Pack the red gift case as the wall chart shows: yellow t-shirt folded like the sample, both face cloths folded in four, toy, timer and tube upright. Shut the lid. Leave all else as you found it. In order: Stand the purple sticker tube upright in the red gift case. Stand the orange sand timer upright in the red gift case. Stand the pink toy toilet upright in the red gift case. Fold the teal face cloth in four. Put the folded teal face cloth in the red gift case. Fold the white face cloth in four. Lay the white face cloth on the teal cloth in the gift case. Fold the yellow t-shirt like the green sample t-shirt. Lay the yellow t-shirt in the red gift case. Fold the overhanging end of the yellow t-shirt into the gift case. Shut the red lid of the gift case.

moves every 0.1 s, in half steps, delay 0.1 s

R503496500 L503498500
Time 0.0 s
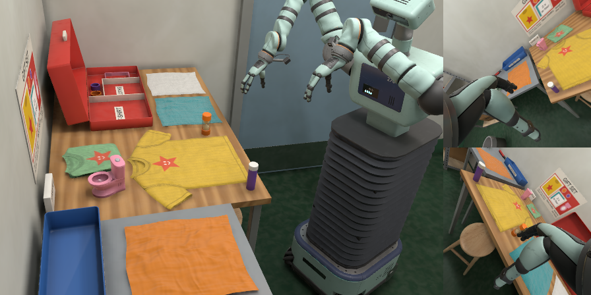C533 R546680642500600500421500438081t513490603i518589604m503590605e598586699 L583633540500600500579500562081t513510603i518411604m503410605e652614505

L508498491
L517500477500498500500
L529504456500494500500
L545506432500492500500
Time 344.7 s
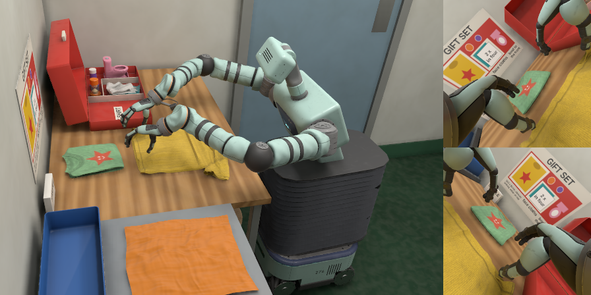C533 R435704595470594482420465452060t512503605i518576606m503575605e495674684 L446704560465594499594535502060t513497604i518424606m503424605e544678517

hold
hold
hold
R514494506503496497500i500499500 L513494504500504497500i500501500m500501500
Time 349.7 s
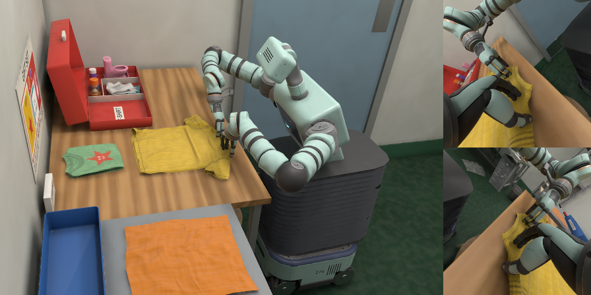C533 R513719618500600499519499402040t513513605i518565605m504565605e505676714 L524718584499600500536500407040t513487604i518435605m504434605e567681498

R521502507i501501500 L520500506
R520502506 L520500506i500499500
R514500503m500501501 L514502506
R509500503 L509500503
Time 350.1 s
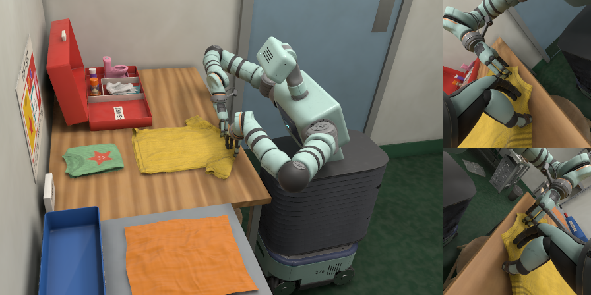C533 R517719619500600499519499402040t513513605i518565605m504565605e505675714 L527719585499600500536500407040t513487604i518435605m504435605e567680498

R506502503 Lm499499501
L504500501
Li501499501
hold
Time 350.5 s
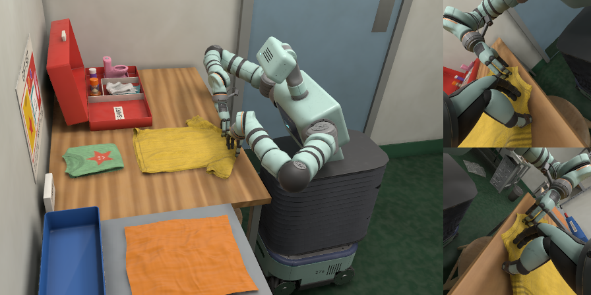C533 R518719619500600499519500402040t513513605i518566605m503565605e506675714 L528718585500600500536500407040t513487604i518434605m503435605e568680498

R501500501i500500501
R501494501 L501496501
R501484501500502500500t500499500i499501500m500502500 L500488500500498500500
R500470500500504500500 L500476497i500499500m501499500
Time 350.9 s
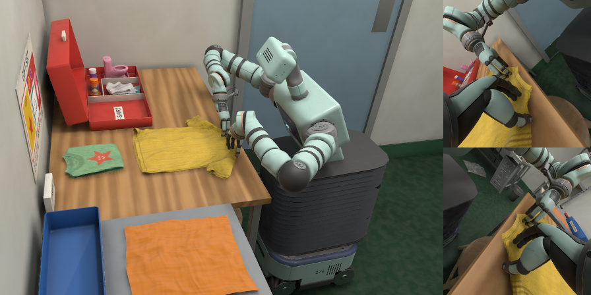C533 R518717619500600500519500402041t513513605i518566606m504566606e506674715 L528718585500600500537500407041t513487604i518434606m503434606e568679498

R496460499500504500500 L500466497500498500500t500501500
R493462496500508500500 L499466496500496500500
R490470493500514500500m500499500 L496474493500494500500
R482474485500524500500 L494482492500490500500
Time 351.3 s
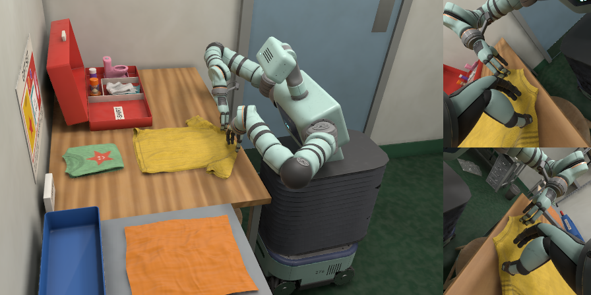C533 R516710618500600500512500401042t512512605i517567605m503567606e506671714 L527711584500600500540500408042t513488604i518433606m504433606e569676498

R473476476500530500500 L494486489500486500500
R464478470501532501500 L494490486500486500500
R455480463501532501500 L494490483500484500500
R447480456499532501500e484484456 L494490480500484500500
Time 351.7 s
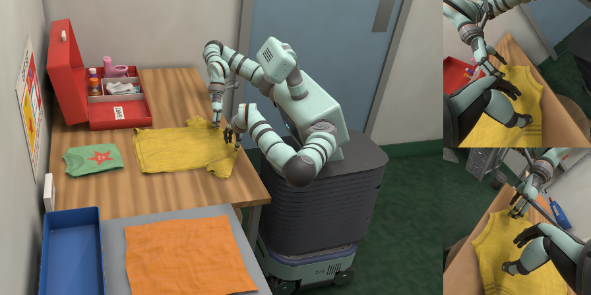C533 R508705612500600501488501401042t512512605i517567605m503566606e504667708 L525709581500600500550500413042t512488604i518433606m504433606e572674497

R443482452499532501500 L494492477499484501500
R437482449499532501500 L494492475499484501500
R435484447499532501500 L494492475500484500500
R435488447499532501500 L493492473500484500500
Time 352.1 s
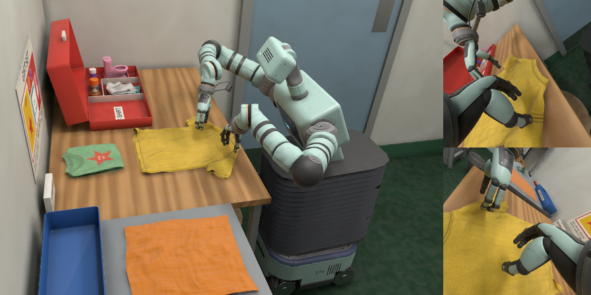C533 R494702600501600500464500407042t512512605i517567605m503566606e500664696 L523708575500600500560500420042t512488604i518433606m504433606e577672495

R435490447499532501500 L491494472500484500500
R437490447500532503500 L491494472500484500500
R442494451500532503500 L491494472500484500500
R447496454499530501500 L494494472500484500500
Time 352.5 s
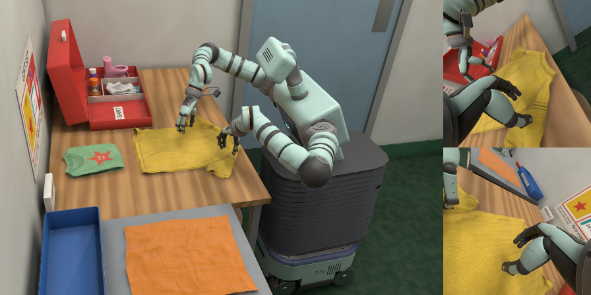C533 R479701589501600501443501418042t512512605i517567605m503566606e498662682 L521707569500600500569500428042t512488604i518433606m504433606e582672494

R452498452497530500500 L493494473499484499500
R457500444494528500500 L491494475499484499500
R463506435493526499500 L493496476499484501500
R469510429493526499500 L494496477499486501500
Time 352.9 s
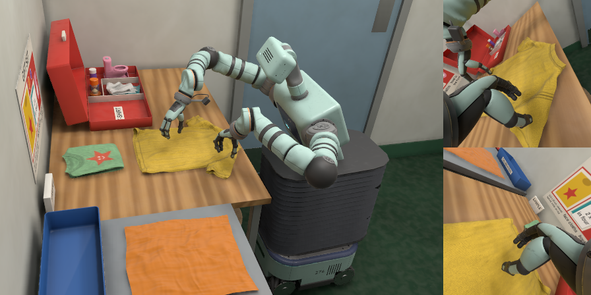C533 R469701576502600497427500432042t512512605i517567605m503566606e498662667 L519707562500600500578500437042t512488604i518433606m504433606e586671493

R473512428494528500500 L494496480500486500500
R476512431494528500500 L493498484500486500500
R481514436493526499500 L496500487500488500500
R487516448493526499500 L494504489500488500500
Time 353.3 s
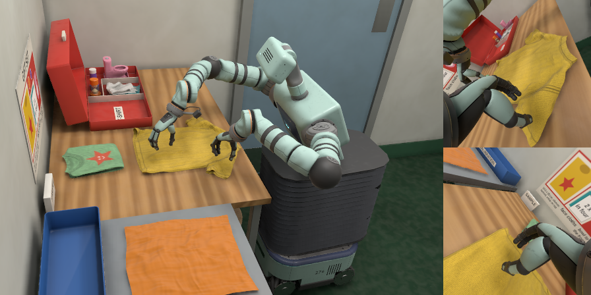C533 R464704560503600493414499449042t512512605i517567605m503566606e503665648 L518707558500600500584500445042t512488604i518433606m504433606e588670493

R488516460494524500500 L494508489499490501500
R490518470497514500500 L496512490499492501500
R493522479497504500500 L497514492500490500500
R497524486 L496516493500490500500
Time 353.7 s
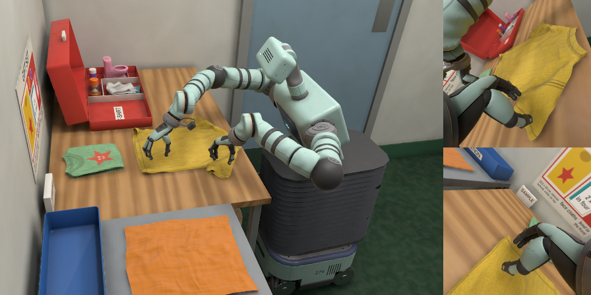C533 R461709552503599490409499459042t512512605i517567605m503566606e507669637 L516710555500600500588500452042t512488604i518433606m504433606e589671492

R499524490 L496516493500492500500
R500518497 L499512496500494500500
R501510501 L499506499
hold
